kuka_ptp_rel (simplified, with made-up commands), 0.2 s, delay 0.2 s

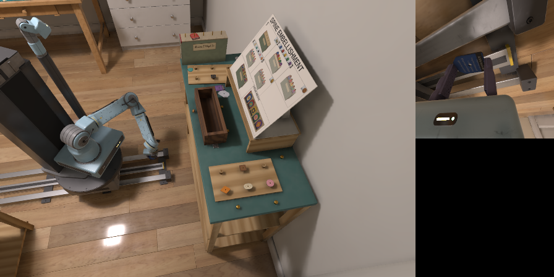R joints -79 95 -43 112 -44 -62 -137, 353 250 94, -1 5 -100, 96 29 0, 53. Torso joints 58. Base. Camera 947 -478 1670, -14 54 -83, 95 31 4

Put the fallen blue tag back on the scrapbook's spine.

PTP_REL {A1 0.27, A2 -2.65, A3 0.03, A4 1.64, A5 -1.72, A6 1.08, A7 3.19}
GRIP(48.5)
